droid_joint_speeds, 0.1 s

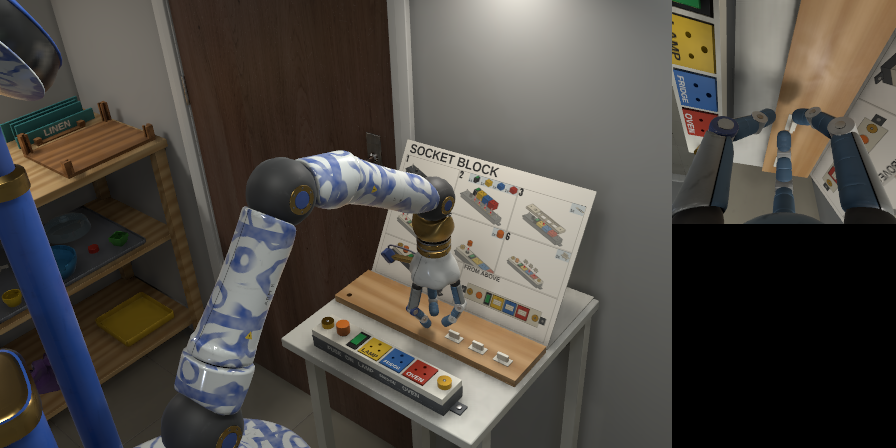R joints -19 32 -10 90 6 59 8, 549 104 70, -1 0 -100, 100 -2 -1, 23, tips 0 -20 147, 17 10 146, -17 10 147. Torso joints 494. Base. Camera -102 -731 934, 41 75 -52, 84 -53 -10

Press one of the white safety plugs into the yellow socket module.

[0.18, 0.26, 0.06, -0.33, -0.03, 0.11, -0.80, 0.83, 0.000, 0.000, 0.000, 0.000, 0.000, 0.000, 0.000, 0.000, 0.000, 0.006, 0.000, 0.000, 0.00]
